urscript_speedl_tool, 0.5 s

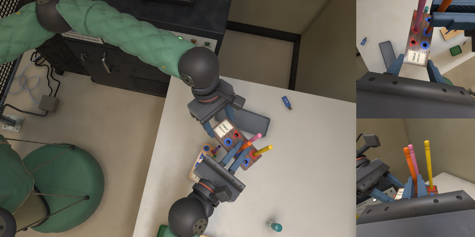R 159 666 97, 64 11 76, 76 0 -65, 10. L 118 722 168, 34 85 -41, -77 0 -64, 59. Camera 1865, 1 97 25, 100 -1 0

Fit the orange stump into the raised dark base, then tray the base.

speedl(in_tool([-0.001, 0.001, -0.005, 0.00, 0.00, 0.00]), a=5) # right
rq_move(198) # right
speedl(in_tool([0.000, 0.000, 0.000, 0.00, 0.00, 0.00]), a=5) # left
rq_move(140) # left
